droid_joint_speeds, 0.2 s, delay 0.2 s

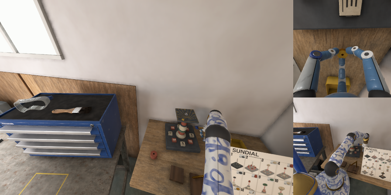R joints 8 65 -17 52 16 65 2, 659 -169 37, -1 0 -100, 91 -42 -1, 22, tips 0 -18 146, 17 10 146, -17 9 146. Torso joints 575. Base. Camera 27 171 771, 82 19 -53, 23 -97 0

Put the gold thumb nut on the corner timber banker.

[-0.07, -0.05, -0.02, 0.25, -0.02, -0.31, -0.02, 0.95, 0.000, 0.000, 0.000, 0.000, 0.000, 0.000, 0.000, 0.000, 0.000, 0.000, 0.000, 0.000, 0.00]
